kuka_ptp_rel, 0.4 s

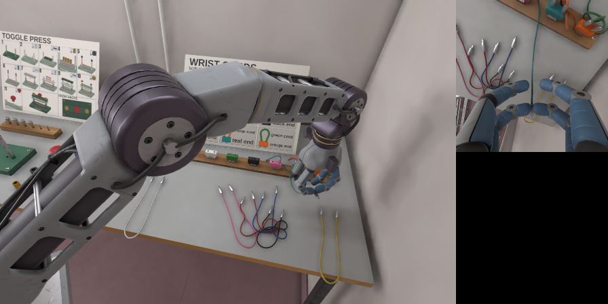R joints -2 48 60 -3 73 18, 1019 10 104, -2 -5 -100, 97 -26 -1, 15, tips 18 -11 141, 18 20 144, -18 9 131, -18 -10 131. Torso joints 300. Camera 601 -259 622, 38 63 -67, 87 -49 3

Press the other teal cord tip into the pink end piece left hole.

PTP_REL {A1 0.03, A2 -0.92, A3 1.18, A4 0.07, A5 -1.30, A6 0.52}
GRIP(19.2)
SET_index({index_x 0.0, index_y 1.6, index_z 1.1})
